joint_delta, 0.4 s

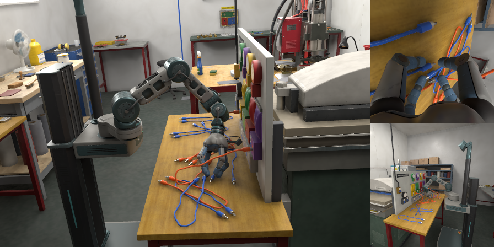R joints 51 -68 53 96 54 44 133, 512 -243 835, -18 -67 -72, -82 -30 49, 44, tips 0 -33 158, 30 0 157, 0 31 157, -33 0 158. Torso joints 583. Base. Camera 521 -1462 1522, -8 93 -36, 100 5 -7

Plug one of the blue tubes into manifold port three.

R496516516486498500504499t500503499i498500500m500498500r503500500 B500500500
